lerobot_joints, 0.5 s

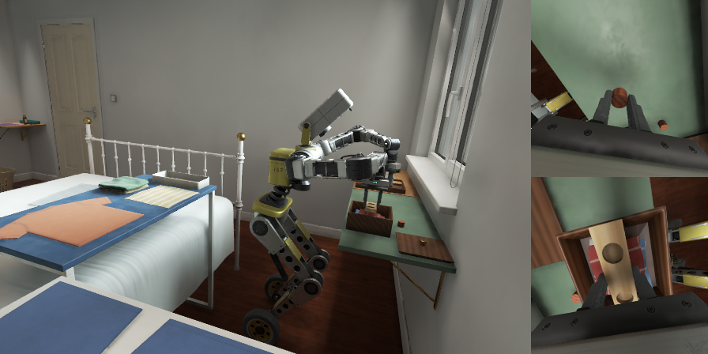R joints 103 32 -94 112 -79 96 -9, 376 -113 858, -1 -14 -99, -100 4 0, 43. L joints 118 40 -110 101 -69 85 -70, 440 169 892, 0 0 -100, 81 -59 0, 27. Torso joints 255. Base. Camera 315 -1432 1287, -30 92 -26, 94 33 6
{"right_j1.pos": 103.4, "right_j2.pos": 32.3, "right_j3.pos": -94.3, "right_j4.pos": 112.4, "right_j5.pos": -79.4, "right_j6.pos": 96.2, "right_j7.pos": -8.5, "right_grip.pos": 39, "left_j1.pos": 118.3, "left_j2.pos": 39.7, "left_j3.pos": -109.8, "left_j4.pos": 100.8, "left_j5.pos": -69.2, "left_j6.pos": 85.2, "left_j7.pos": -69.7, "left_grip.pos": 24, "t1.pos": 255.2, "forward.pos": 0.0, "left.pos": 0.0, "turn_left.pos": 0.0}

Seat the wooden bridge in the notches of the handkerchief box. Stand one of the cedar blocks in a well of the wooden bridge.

{"right_j1.pos": 103.8, "right_j2.pos": 32.1, "right_j3.pos": -95.1, "right_j4.pos": 112.3, "right_j5.pos": -79.0, "right_j6.pos": 94.5, "right_j7.pos": -8.7, "right_grip.pos": 27, "left_j1.pos": 118.2, "left_j2.pos": 39.7, "left_j3.pos": -109.8, "left_j4.pos": 100.8, "left_j5.pos": -69.2, "left_j6.pos": 85.1, "left_j7.pos": -69.8, "left_grip.pos": 16, "t1.pos": 255.6, "forward.pos": 0.0, "left.pos": 0.0, "turn_left.pos": 0.0}
